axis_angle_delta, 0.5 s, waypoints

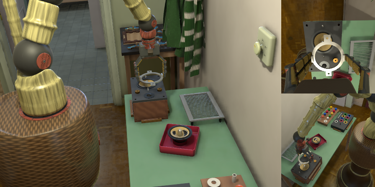R 509 364 184, 0 -1 -100, 99 -12 0, 115. Base. Camera 187 -1089 956, 15 85 -50, 97 -22 -7

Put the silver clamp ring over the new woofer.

position: -1.4 5.0 -2.9; rotation: 0.34 0.21 -0.91 1.1; gripper: 11.1
base: 0.0 0.0 0.0
